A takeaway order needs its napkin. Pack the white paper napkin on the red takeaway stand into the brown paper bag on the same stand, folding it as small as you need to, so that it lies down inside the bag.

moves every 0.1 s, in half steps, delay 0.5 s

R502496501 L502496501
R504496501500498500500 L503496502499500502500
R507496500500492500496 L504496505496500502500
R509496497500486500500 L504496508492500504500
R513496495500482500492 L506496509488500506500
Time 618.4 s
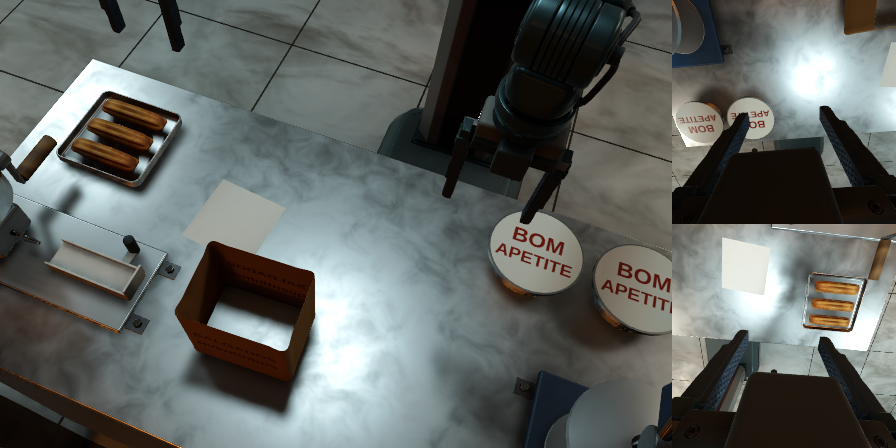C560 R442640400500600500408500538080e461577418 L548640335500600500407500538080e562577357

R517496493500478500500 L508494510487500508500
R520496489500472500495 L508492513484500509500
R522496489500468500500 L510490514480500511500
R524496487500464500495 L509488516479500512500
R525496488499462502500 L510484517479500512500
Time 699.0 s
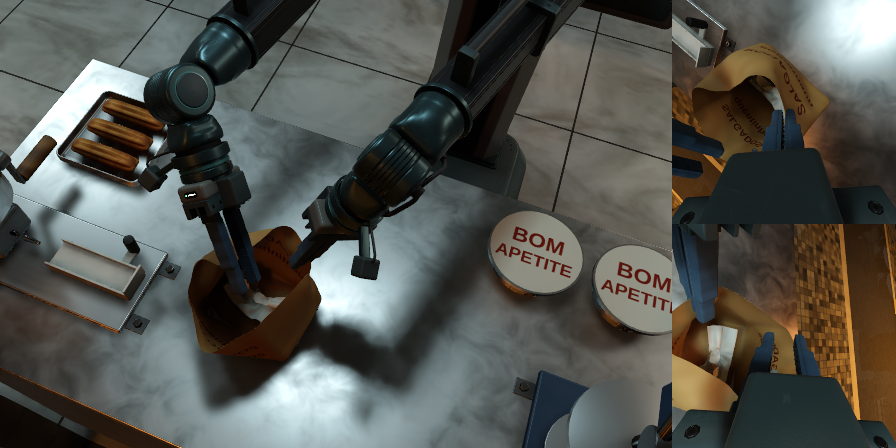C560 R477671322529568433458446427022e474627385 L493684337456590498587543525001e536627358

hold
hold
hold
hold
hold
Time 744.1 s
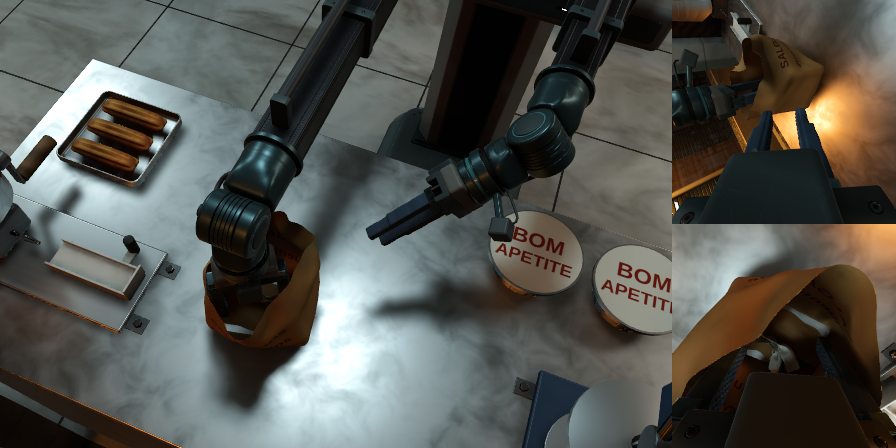C560 R476703329500600500403500478075e487640352 L520678344422559479556580519025e581640380

L492514504528476498500
L492514504528476498500
L491514506527474497500
L491514506527474497500
L492514504527474497500
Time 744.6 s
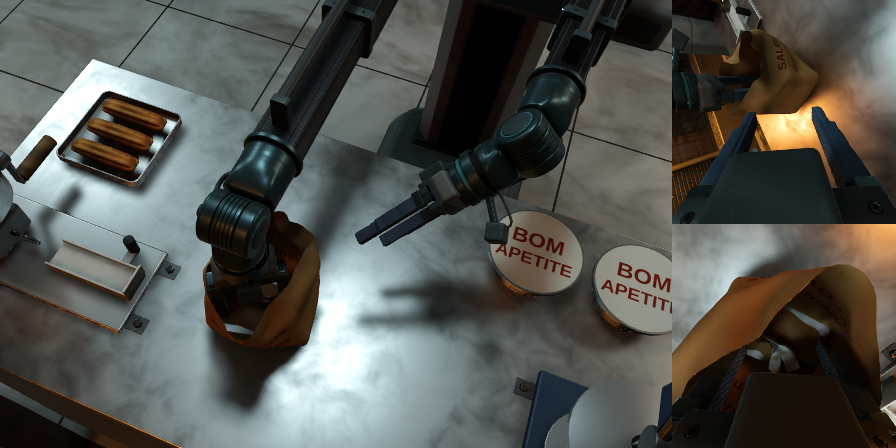C560 R476703329500600500403500478075e487640352 L518681345426564480554575539062e578640380

L493514503527472497500
L492512504527472497500
L491512506527472497500
L491512506527470497500
L494512505525470495500
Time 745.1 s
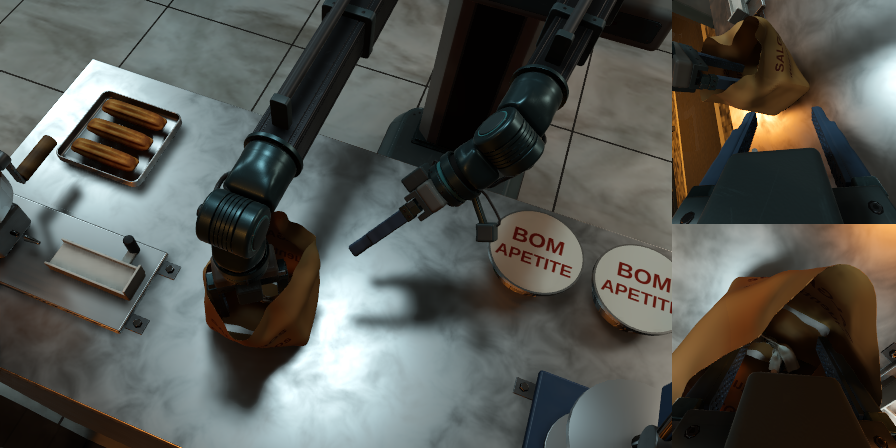C560 R476703329500600500403500478075e487640352 L516685346432571481544559568062e572640379

L494510505522470496500
L492510504522470496500
L491510506522470496500
L492510504522468496500
L492508504522468496500
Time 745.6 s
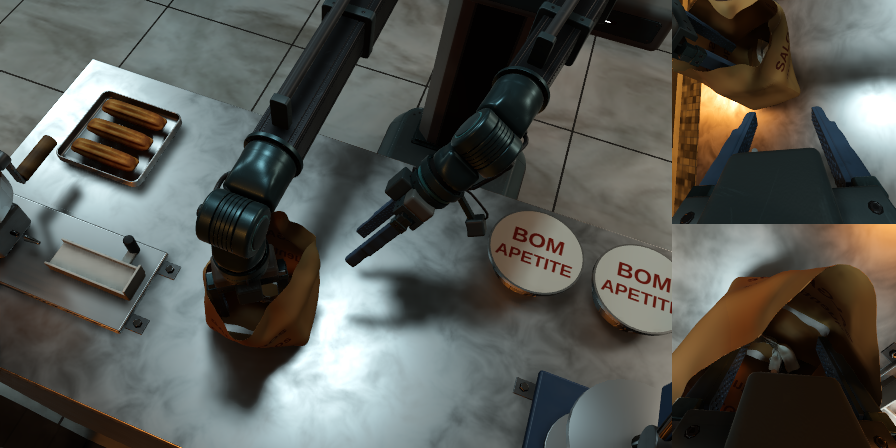C560 R476703329500600500403500478075e487640352 L513689346440578483525539589062e566640378

L492508504521470495500
L494506505518474495500
L495504504515476496500
L495502504512480496500
L496502502509484497500
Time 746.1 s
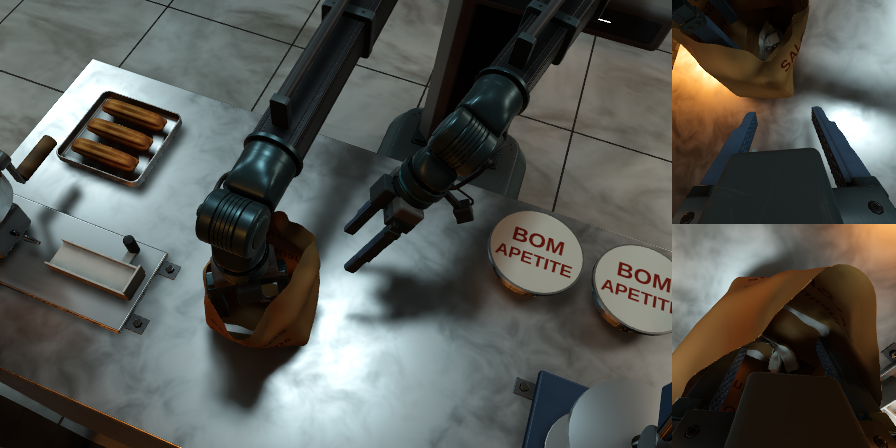C560 R476703329500600500403500478075e487640352 L511693347448584484499518598062e559640378

L498500503507486497500
L499498504506490499500
L501498503
hold
L502496501
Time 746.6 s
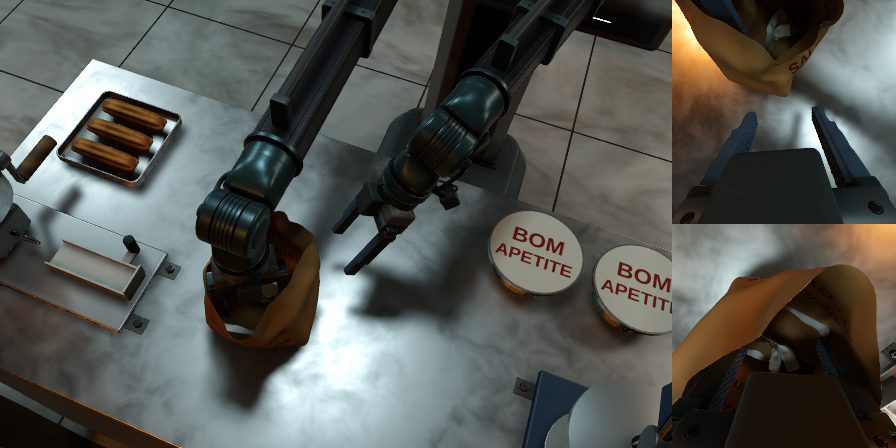C560 R476703329500600500403500478075e487640352 L509696348455588486476503597062e554640377

hold
hold
R502498501 L502500501
R502510501e500514500 L502510501e498514499
R502522501e500526500 L502524501e498526499
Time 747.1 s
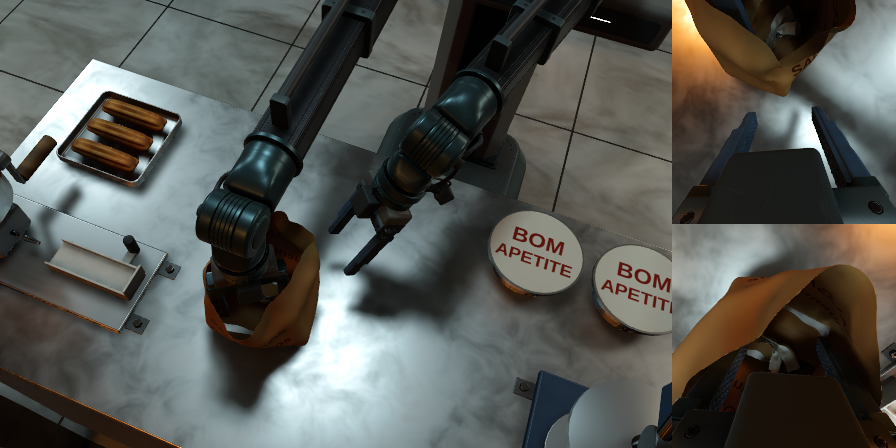C560 R476703329500600500403500478075e487640352 L509696348457589486469500595062e552640377

R502528501e500532500 L502530501e498532499
R502522501e500526500 L502522501e498526499
hold
hold
L501494503
R501494503
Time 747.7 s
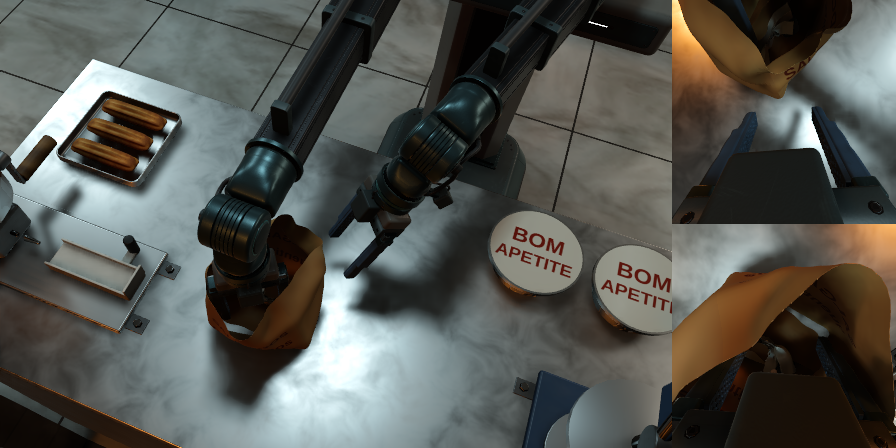C560 R476707329500600500403500478075e487643352 L509700348457589486469500595062e552643377

hold
hold
hold
hold
hold
hold
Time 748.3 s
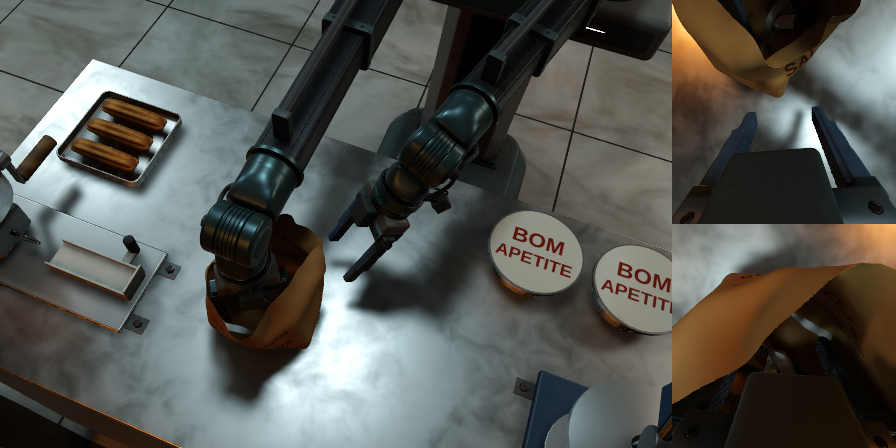C560 R476709329500600500403500478075e487646352 L509702348457589486469500595062e552646377

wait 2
L491496496500496500500
L477496491503494499500
L464498485503492499500
R502496501 L458498483504490501500
L454498483504488501500
L454498483504488501500
L463498484503490499500
L472496488502492501500
L485496494
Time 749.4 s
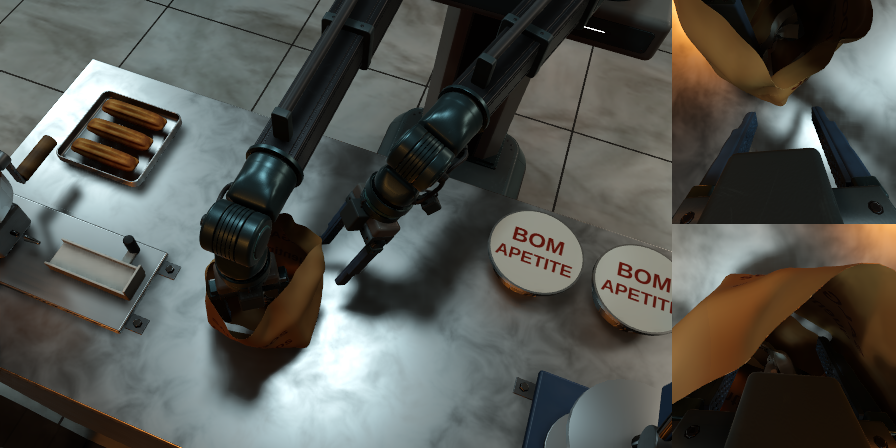C560 R476709329500600500403500478075e487646352 L504702346458590486466499594062e547646375

hold
hold
hold
L501496503500500500496
hold
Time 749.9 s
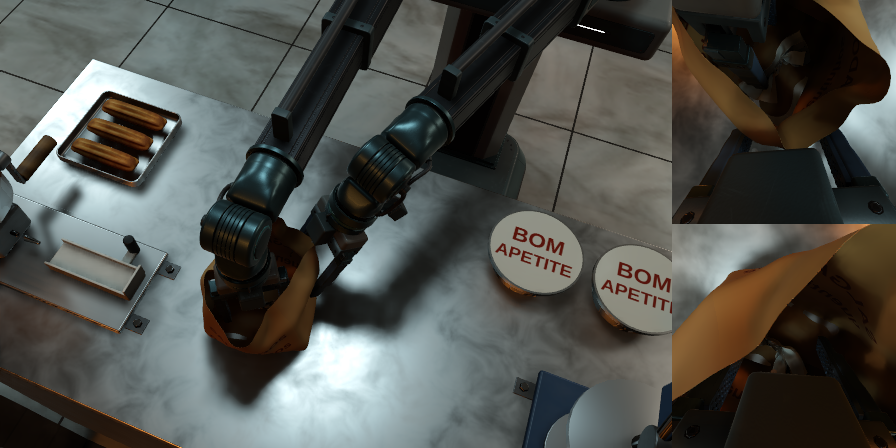C560 R476709329500600500403500478075e487646352 L493703342459590485457496590062e536646370

hold
hold
L502496501500500500496
hold
L502496501500500500496
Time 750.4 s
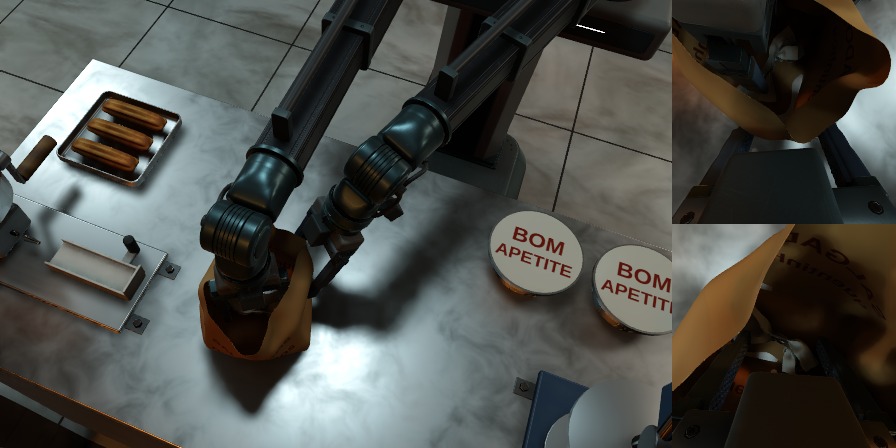C560 R476709329500600500403500478075e487646352 L493703342459590485457495590062e536646370

hold
L502496501500500500496
hold
L502494501500500500496
hold
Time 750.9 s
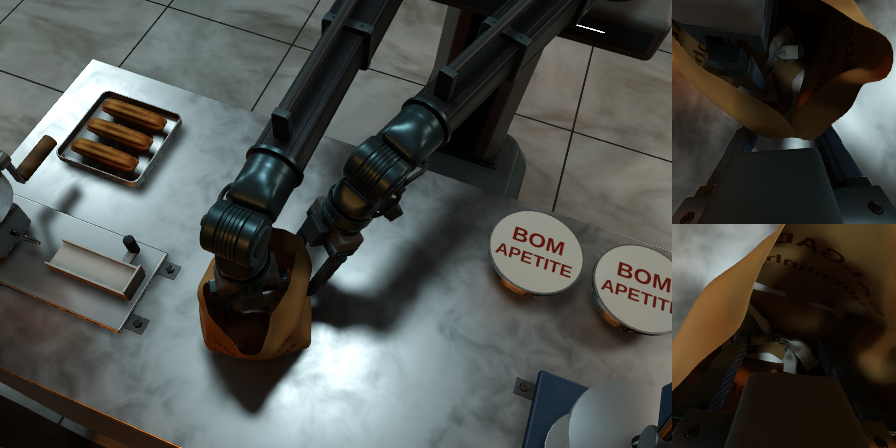C560 R476709329500600500403500478075e487646352 L493703342459590485457495590051e536646370

L502494501500500500496
hold
L502494501500500500496
hold
L502494501500500500496
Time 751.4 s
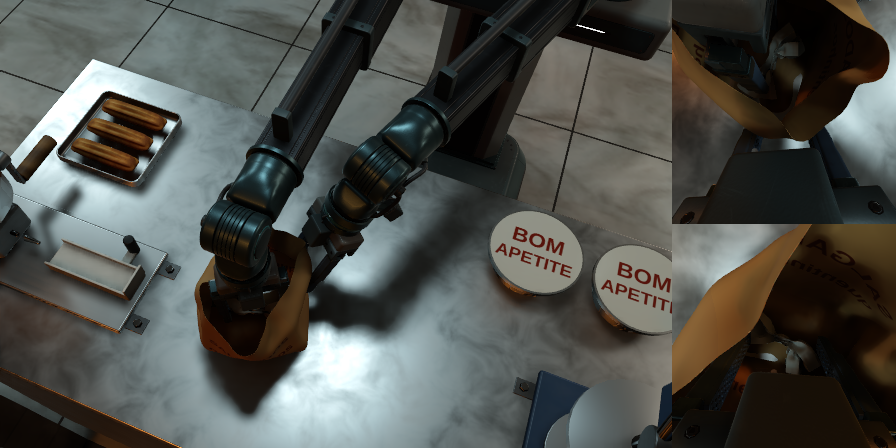C560 R476709329500600500403500478075e487646352 L493703341459590485457495590042e535646370

hold
L502494501500500500496
hold
L502494501500500500496
hold
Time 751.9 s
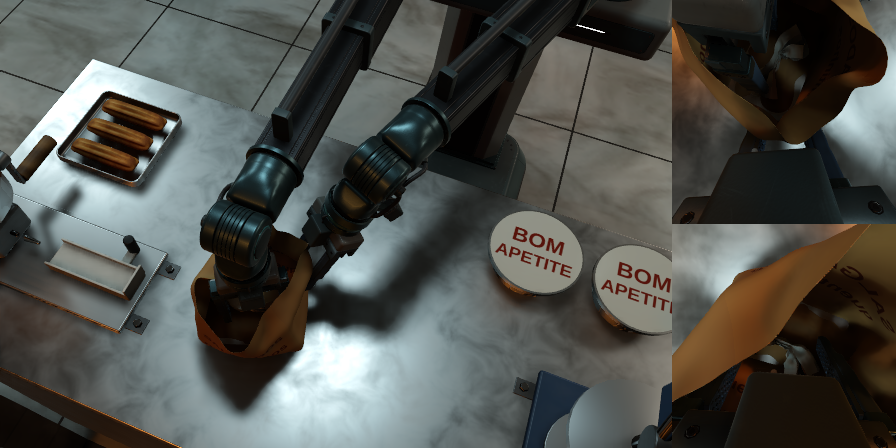C560 R476709329500600500403500478075e487646352 L493703341459590485457495590031e536646370

L502494501500500500496
hold
L502494501500500500496
hold
L502494501500500500496
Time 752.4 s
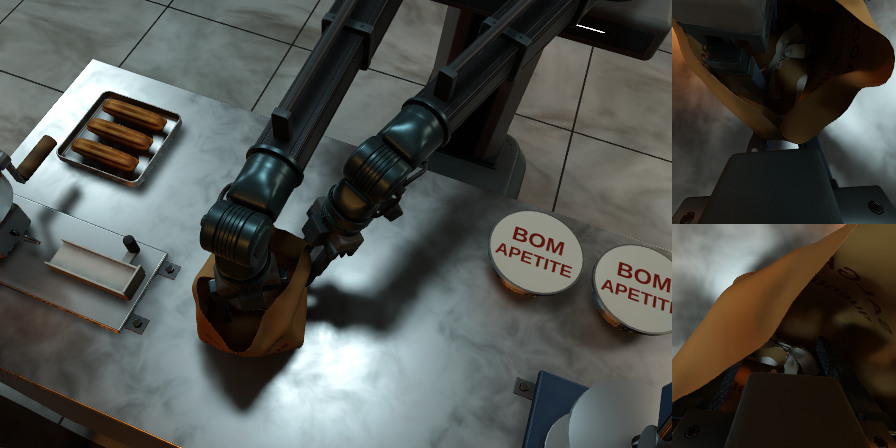C560 R476709329500600500403500478075e487646352 L493703341459590485457495590023e535646370

hold
L502494501500500500497
hold
L502494501500500500497
hold
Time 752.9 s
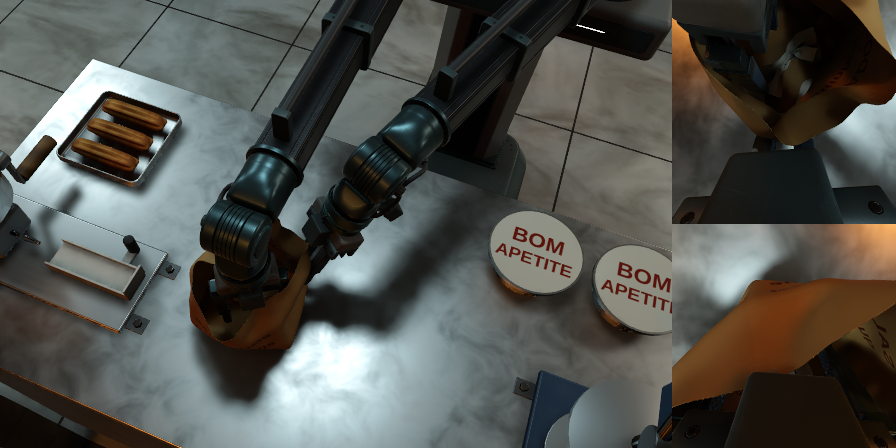C560 R476709329500600500403500478075e487646352 L493703341459590485457495590012e535646370

hold
hold
L502494501500500500497
hold
hold
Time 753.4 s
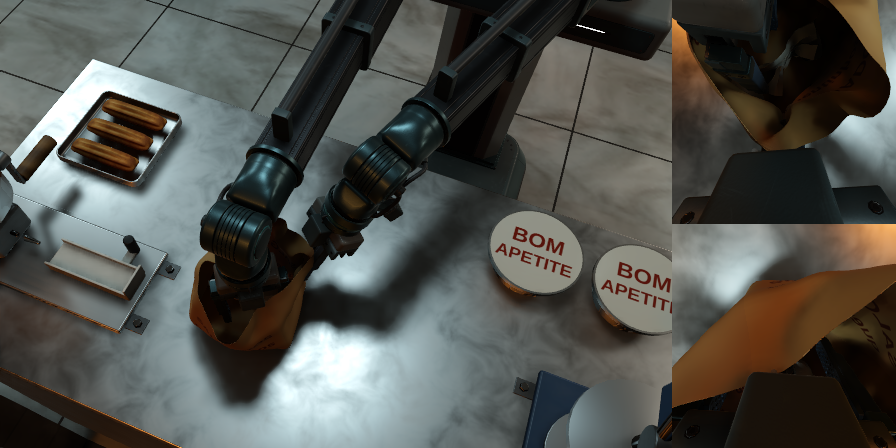C560 R476709329500600500403500478075e487646352 L493703341459590485456495590002e535646370

L502494501500500500506
hold
hold
hold
hold
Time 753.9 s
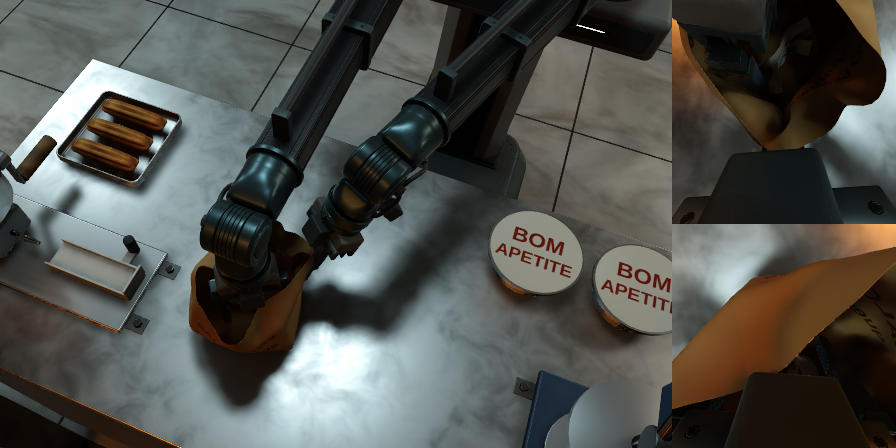C560 R476709329500600500403500478075e487646352 L493703341459590485457495590001e535646370

hold
hold
hold
hold
hold
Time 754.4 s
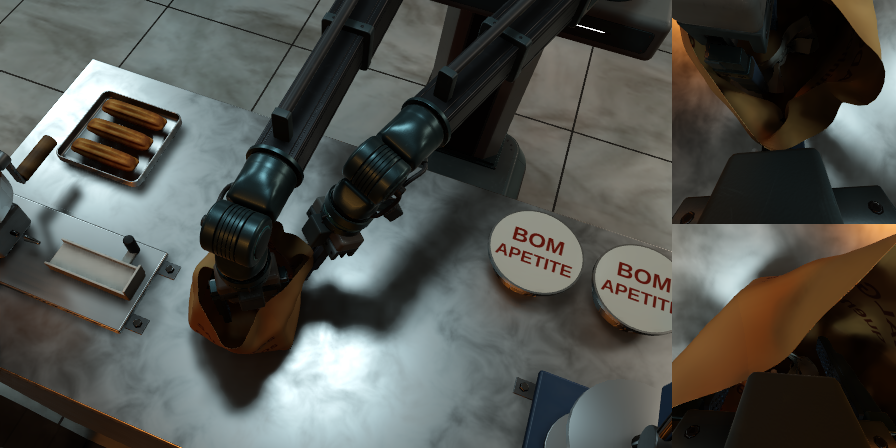C560 R476709329500600500403500478075e487646352 L493703341459590485457495590002e535646370

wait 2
R502494501500496500495
R501494503500492500500
R501496503500486500500
R501496503500480500500
R501496503500474500495
R501496503500470500500
R501496503500468500497
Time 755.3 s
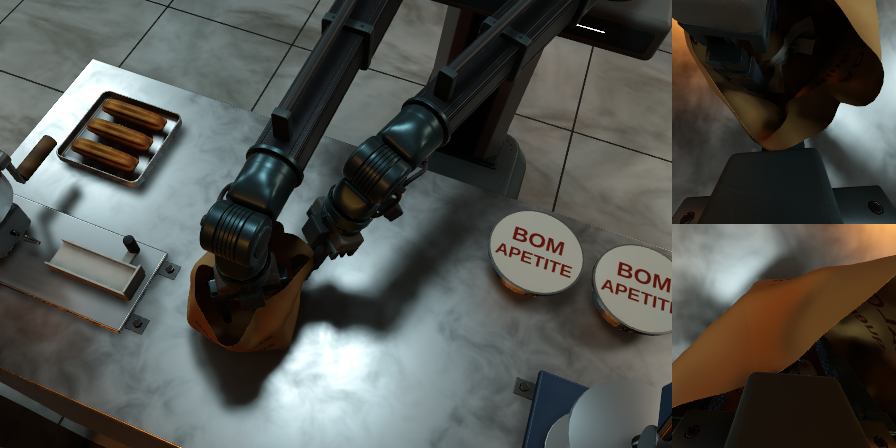C560 R476709329500600500403500476075e487646352 L493703341459590485457495590002e535646370

R498496503500466500500
R498496503500466500500
R501496503500466500500
R501496503500466500500
R501496503498464499500
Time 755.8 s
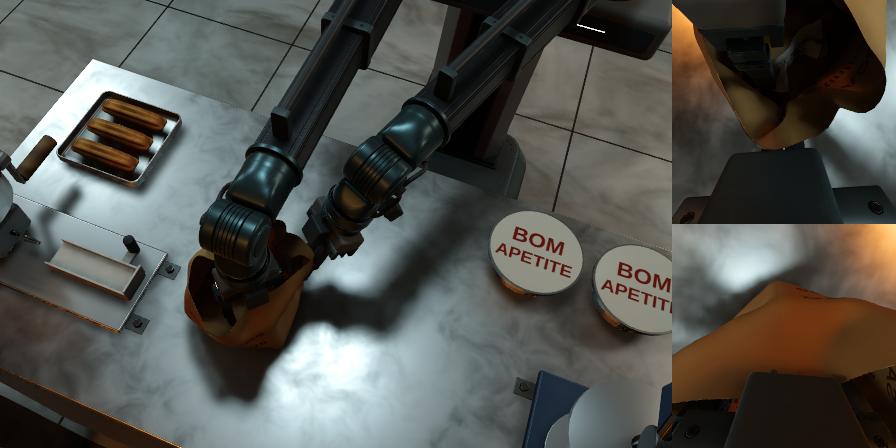C560 R476709329500600501411500455063e487646352 L493703341459590485457495590002e536646370

R499496504498464499500
R499496504500466500500
R501496503499466502500
R501496503499466502500
R501496503500468500500
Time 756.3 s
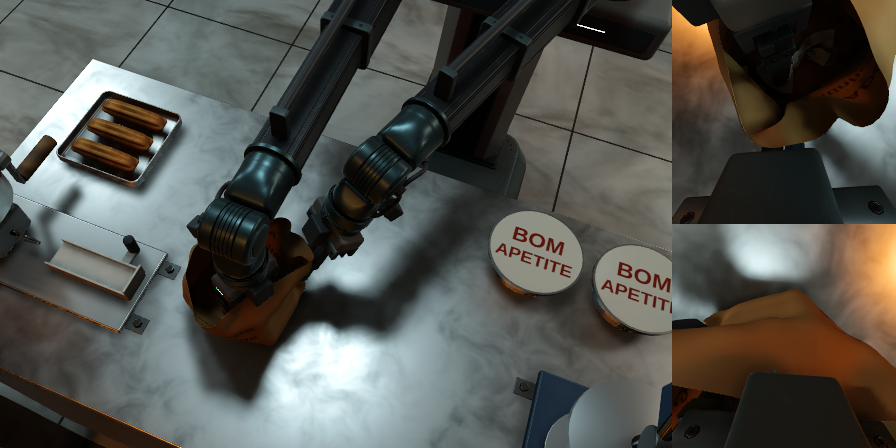C560 R475709330500600501429501430063e487646352 L493703341459590485457495590002e535646370

R499496502500470500500
R499496502500472500500
R501496503500476500500
R501496503500484500500
R501496503500490500500
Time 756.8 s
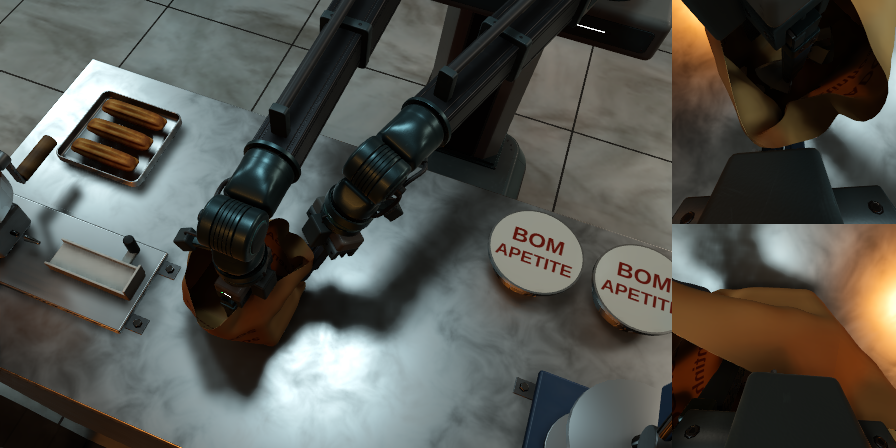C560 R475709330500600500455500411063e486646353 L493703341459590485457495590002e535646370

R501496503500494500500
hold
hold
hold
hold
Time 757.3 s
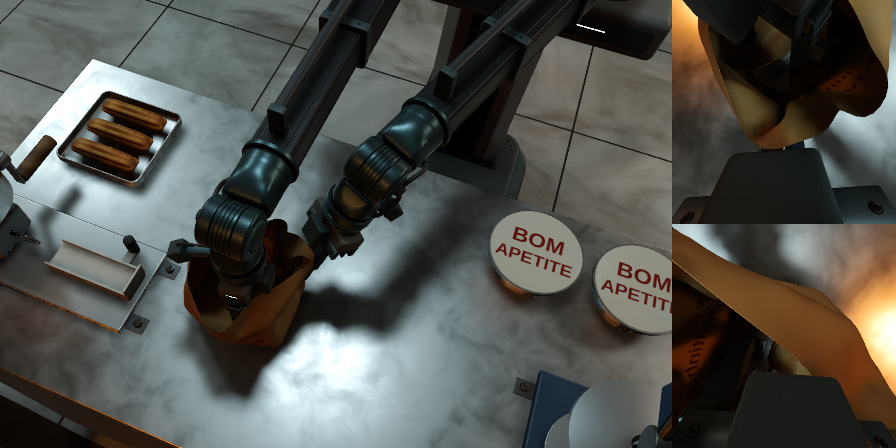C560 R475709330500600500474500403063e486646353 L493703341459590485457495590002e535646370

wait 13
R502496501500500500496
R498496506500504500500 L502494501499500502500
R495496511500510500500 L503494502498500503500
R489496519499516502500 L503490502497500505500
R486496524499522502500 L501488503497500508500
R485496526500524500500 L501488503497500508500
R485496526500524500500 L502488501497500508500
R483496527500524500500 L502488501497500508500
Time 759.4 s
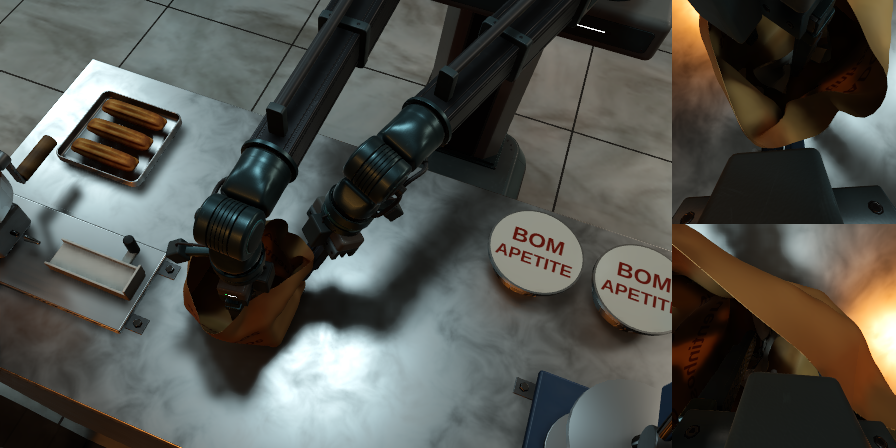C560 R474709331500600500474500404059e486646354 L493703341459590485457495590002e536646370

R485496526500524500500 L502488501497500508500
R488496521500518500500 L502488501
R493496514500512500500 L502490501498500503500
R496496509500508500500
L502494501499500502500
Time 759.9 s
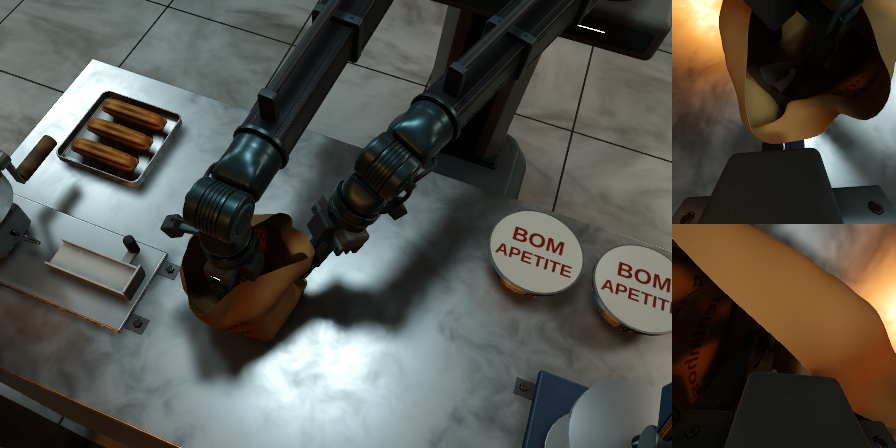C560 R470709337500600500455500411059e483646359 L493701342453587483457495590002e539646372

hold
hold
hold
R502498501 L502498501
R502506501e500512500 L502508501e501512496
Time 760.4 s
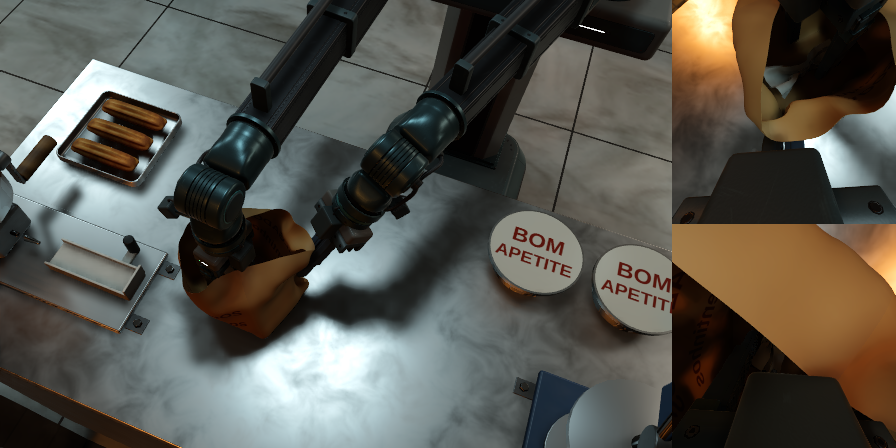C560 R467709341500600500444500417059e480646363 L493700342450585481457495590002e541646373

R502516501e500520500 L502516501e499520497
R500516500e500522500 L502516501e499522497
L502508501e499512497
R502498501 L502498501e499502497
hold
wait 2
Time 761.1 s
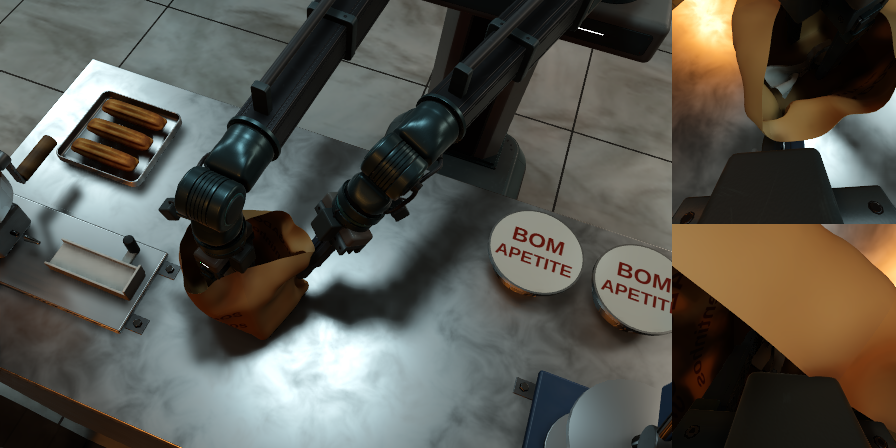C560 R467711341500600500444500417059e480648363 L493702342450585481457495590002e541648373

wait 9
R502496501499500502494
hold
hold
hold
R501496503500500500494
hold
R502496501500500500494
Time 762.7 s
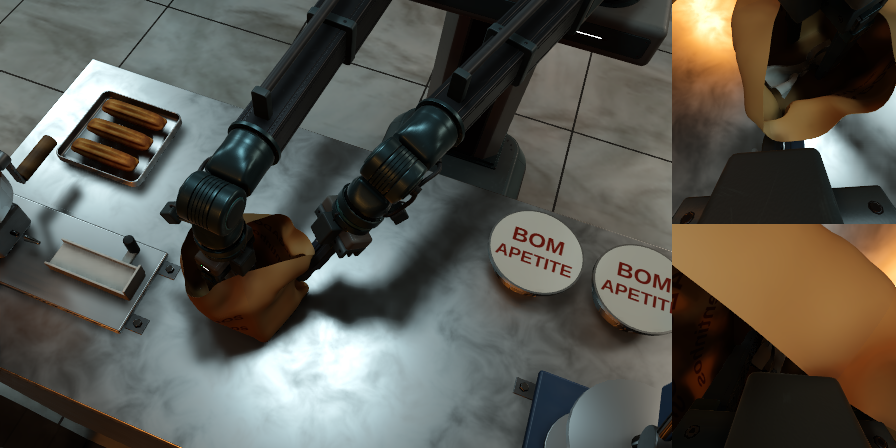C560 R467713341500600500444500417059e480650363 L493703341450585481457495590002e541650373

hold
R502496501500500500494
hold
R502496501500500500494
hold
